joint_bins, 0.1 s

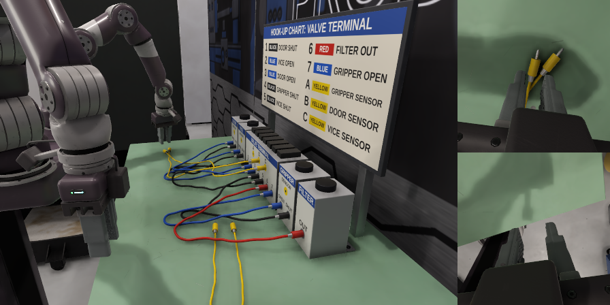R joints 52 12 10 124 0 34 -42, 250 -431 167, 0 0 -100, -18 -98 0, 30. L joints 24 29 20 109 -30 23 114, 370 373 64, -6 19 -98, 94 35 1, 21. Torso joints 734. Base. Camera 345 -841 448, 23 91 -35, 97 -25 -1

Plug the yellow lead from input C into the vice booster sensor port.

128 128 128 128 128 128 128 81 134 134 133 123 119 121 129 56 128 128 128 128
